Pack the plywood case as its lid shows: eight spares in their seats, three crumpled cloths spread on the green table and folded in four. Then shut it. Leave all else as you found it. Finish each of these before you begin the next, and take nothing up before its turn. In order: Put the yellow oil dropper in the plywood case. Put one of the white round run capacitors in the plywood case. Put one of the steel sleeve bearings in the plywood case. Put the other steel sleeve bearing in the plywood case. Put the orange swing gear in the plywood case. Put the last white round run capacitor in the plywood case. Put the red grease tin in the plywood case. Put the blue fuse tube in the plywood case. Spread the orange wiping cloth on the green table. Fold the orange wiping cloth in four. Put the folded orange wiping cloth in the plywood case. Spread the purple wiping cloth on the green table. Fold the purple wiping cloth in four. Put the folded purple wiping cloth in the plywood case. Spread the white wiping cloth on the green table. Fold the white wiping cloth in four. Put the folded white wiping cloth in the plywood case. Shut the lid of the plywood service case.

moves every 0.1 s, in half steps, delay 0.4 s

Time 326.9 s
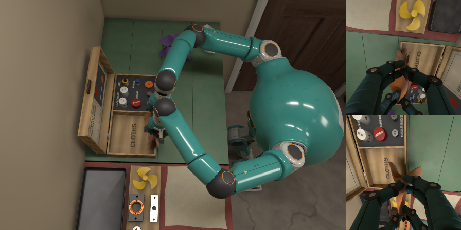C564 R497792391488599495599512503000t500495642i512507644m488506644e532755460 L495793368488599503401488496000t500505642i512494645m488494645e547741307

B502501501
hold
hold
hold
hold
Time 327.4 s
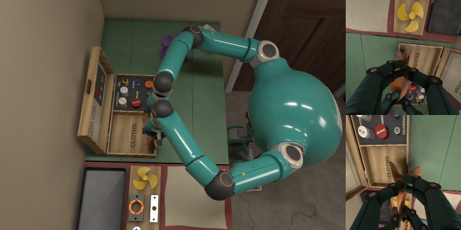C564 R496792390488599495599512503000t500495642i512507644m488506644e530755459 L494793367488599503401488496000t500505642i512494645m488494645e546741306

hold
hold
hold
hold
hold
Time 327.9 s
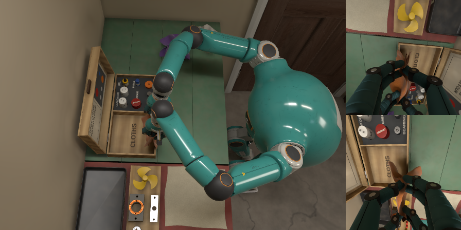C564 R496792390488599495599512504000t500495642i512507644m488506644e530755459 L494793367488599503401488496000t500505642i512494645m488494645e546741306

hold
hold
hold
hold
hold
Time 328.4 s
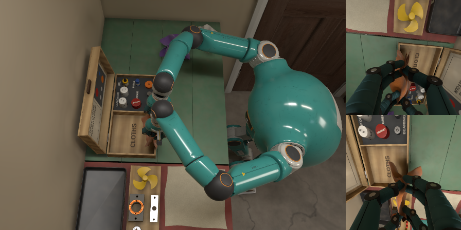C564 R496792390488599495599512504000t500495642i512507644m488506644e530755459 L494793367488599503401488496000t500505642i512494645m488494645e545741306

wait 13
R497500500 L497500500
R488500504500500503500 L488500504500500503500
R475500507501502506500 L474500509501502506500
R460500511500504507500 L460500511500502507500
R451502514500504510500 L451502514500502510500
R448502515499502512500 L448502515499504512500
R448502515499502512500 L446500514499504512500
R448502515500504510500 L446500514501504513500
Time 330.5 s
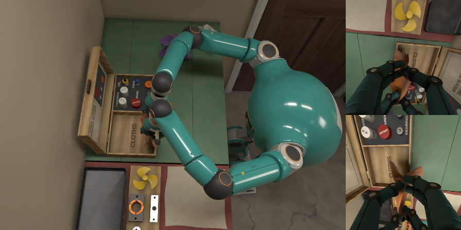C564 R492792391486599495599514502000t500495642i512507644m488506644e530755459 L490792368486599503401486497000t500505642i512494645m488494645e544742309

R449502513500504510500 L446502514501502513500
R449504510501502513500 L448504512500502510500
R447508509501502513500 L446508511500502510500
R447510506502500511500 L447510506501502513500
R448512505499500512500 L448512505501500513500
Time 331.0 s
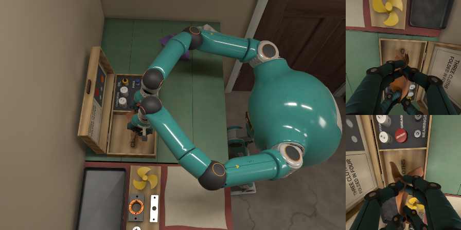C564 R478793394477597495597523499000t500495642i512507644m488506644e529756458 L476793371476597504403476500000t500505642i512494645m488494645e540744316

R449514503501500513500 L449514503501500513500
R448516505501500513500e499506484 L448516505501500513500
R452522503500500510500e498506482 L452522503500500510500
R457528502500500507500 L457528502500500507500
R470530501501500506500 L467530501500500507500
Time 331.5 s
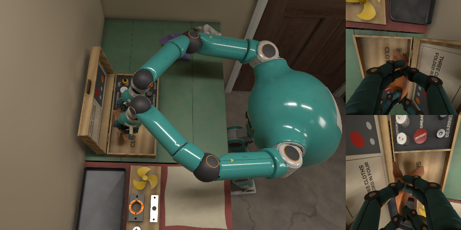C564 R463795396467594496594533499000t500495642i512507644m488506644e529758454 L461795373467594504406467501000t500505642i512494645m488494645e537749324

R480526501 L480524501
L493514500
R497504500499500502500 L497504500
hold
hold
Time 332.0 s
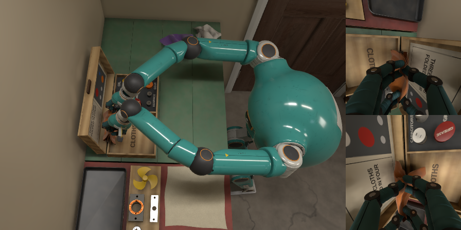C564 R452802396460592496592539499000t500495642i512507644m488506644e528762450 L450802374460591504409460501000t500505642i512494645m488494645e534754329

hold
hold
hold
hold
hold
